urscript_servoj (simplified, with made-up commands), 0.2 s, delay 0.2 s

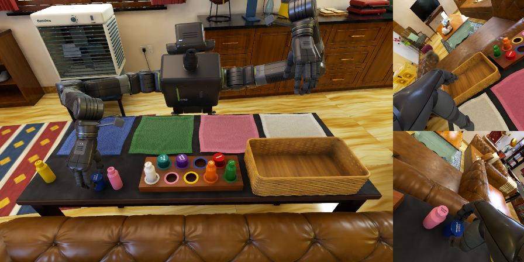R joints 131 57 -88 98 -109 80 -128, 662 -306 44, 0 0 -100, 98 -18 0, 36, tips 15 21 124, 23 72 125, 6 72 125, -10 40 66, -21 39 59. L joints 160 67 -74 104 99 -111 39, 457 341 259, 0 0 -100, -100 1 0, 96, tips 15 12 123, 21 -106 124, 4 -106 125, -13 -107 122, -28 -104 102. Torso joints 37. Base. Camera 1077 21 572, -77 0 -64, 1 100 -2
right: servoj([2.2815, 0.9889, -1.5443, 1.7072, -1.9035, 1.3887, -2.2283])
right: rq_move(158)
right: set_thumb([0.015, 0.021, 0.124])
right: set_index([0.023, 0.072, 0.125])
right: set_middle([0.006, 0.072, 0.125])
right: set_ring([-0.010, 0.040, 0.066])
right: set_little([-0.021, 0.039, 0.059])
left: servoj([2.7946, 1.1729, -1.2874, 1.8147, 1.7278, -1.9403, 0.6734])
left: rq_move(0)
left: set_thumb([0.015, 0.012, 0.123])
left: set_index([0.021, -0.106, 0.124])
left: set_middle([0.004, -0.106, 0.125])
left: set_ring([-0.013, -0.107, 0.122])
left: set_little([-0.028, -0.104, 0.102])
set_torso([0.037])
set_base([0.000, 0.000, 0.0000])

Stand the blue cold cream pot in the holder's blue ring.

right: rq_move(207)
right: set_thumb([0.016, 0.032, 0.122])
right: set_index([0.023, 0.066, 0.125])
right: set_middle([0.006, 0.066, 0.124])
right: set_ring([-0.010, 0.040, 0.063])
right: set_little([-0.021, 0.039, 0.057])
set_base([0.000, 0.000, -0.0001])
